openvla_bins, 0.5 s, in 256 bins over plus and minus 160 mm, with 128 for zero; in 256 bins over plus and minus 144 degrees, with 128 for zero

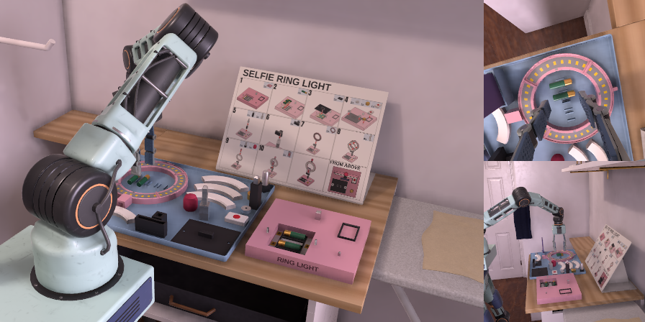R -259 3 1479, -5 89 45, 36 -41 84, 57. Base. Camera 754, 5 -89 -45

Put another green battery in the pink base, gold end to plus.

127 143 135 128 128 128 106 128 128 128
